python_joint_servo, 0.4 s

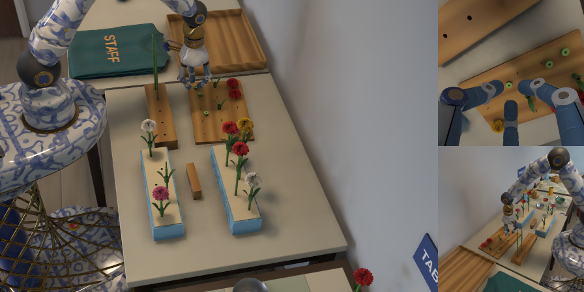R joints 7 31 1 107 -2 43 -14, 504 -51 132, -1 -1 -100, 99 16 -1, 22, tips 0 -19 147, 16 9 147, -17 9 147. Torso joints 566. Base. Camera -184 -1195 1225, 40 57 -72, 84 -54 4
arm.servo_j([0.118, 0.536, 0.014, 1.862, -0.032, 0.753, -0.246])
arm.gripper.move(0.022)
arm.move_thumb(0.000, -0.019, 0.147)
arm.move_index(0.016, 0.009, 0.147)
arm.move_middle(-0.017, 0.009, 0.147)
torso.move(0.566)
base.move(0.000, 0.000, 0.000)

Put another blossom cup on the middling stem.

arm.servo_j([-0.012, 0.711, 0.043, 1.681, -0.055, 0.752, -0.174])
arm.move_index(0.017, 0.009, 0.147)
